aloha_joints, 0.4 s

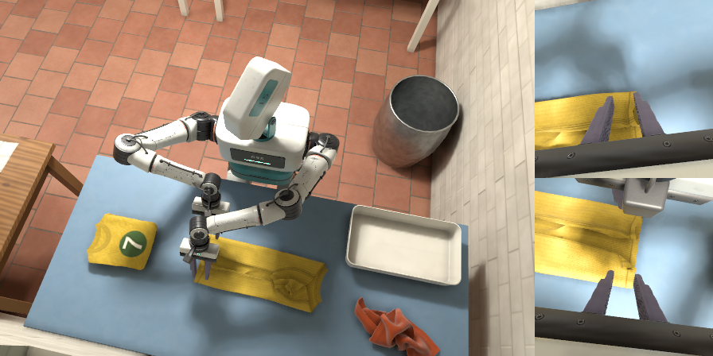R joints 125 38 -110 132 85 -74 93, 416 -129 64, 44 0 -90, 1 -100 0, 38. L joints 108 -15 -104 56 -89 76 72, 571 -128 65, 43 0 -90, 0 -100 0, 38. Torso joints 207. Base. Camera 785 152 1536, -40 -7 -91, -19 98 1
[1.883, -0.262, -1.813, 0.979, -1.560, 1.332, 1.252, 0.29, 2.174, 0.665, -1.927, 2.305, 1.481, -1.297, 1.623, 0.30, 0.207, 0.000, 0.000, 0.000]

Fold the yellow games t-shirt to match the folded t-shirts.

[1.879, -0.259, -1.817, 0.987, -1.565, 1.324, 1.259, 0.29, 2.166, 0.664, -1.934, 2.308, 1.469, -1.292, 1.627, 0.30, 0.207, 0.000, 0.000, 0.000]
